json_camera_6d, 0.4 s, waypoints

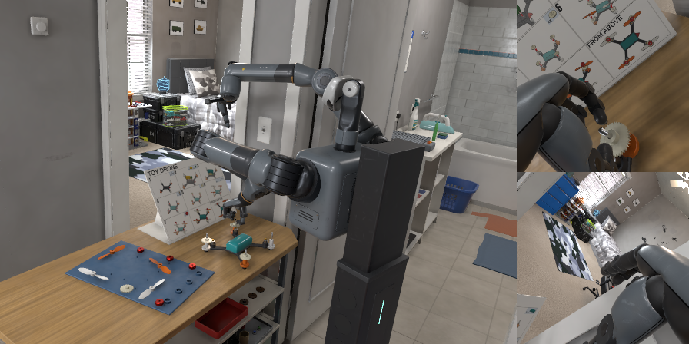R -139 -228 1747, 3 73 68, -26 -65 71, 96, tips 17 -13 122, 29 106 123, 6 107 125, -18 107 121. L -101 207 1749, -11 94 33, 79 28 -54, 12, tips 17 -25 107, 25 -64 109, 6 -43 69, -13 -41 62. Base. Camera 828, 8 -94 -32
{"right": {"position": [-0.139, -0.228, 1.747], "rotation": [-0.964, 0.204, -0.169, -0.263, -0.655, 0.709], "gripper": 0.096, "thumb": [0.017, -0.013, 0.122], "index": [0.029, 0.106, 0.123], "middle": [0.006, 0.107, 0.125], "ring": [-0.018, 0.107, 0.121]}, "left": {"position": [-0.101, 0.207, 1.749], "rotation": [0.597, -0.203, 0.776, 0.795, 0.282, -0.538], "gripper": 0.012, "thumb": [0.017, -0.025, 0.107], "index": [0.025, -0.064, 0.109], "middle": [0.006, -0.043, 0.069], "ring": [-0.013, -0.041, 0.062]}, "base": [0.000, 0.000, 0.000]}

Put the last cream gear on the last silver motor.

{"right": {"position": [-0.139, -0.228, 1.746], "rotation": [-0.964, 0.204, -0.169, -0.263, -0.655, 0.708], "gripper": 0.096, "thumb": [0.017, -0.013, 0.122], "index": [0.029, 0.106, 0.124], "middle": [0.006, 0.107, 0.125], "ring": [-0.018, 0.107, 0.121]}, "left": {"position": [-0.183, 0.218, 1.632], "rotation": [0.524, -0.221, 0.822, 0.844, 0.266, -0.466], "gripper": 0.013, "thumb": [0.018, -0.026, 0.107], "index": [0.026, -0.067, 0.109], "middle": [0.006, -0.043, 0.074], "ring": [-0.013, -0.040, 0.066]}, "base": [0.000, 0.000, 0.000]}
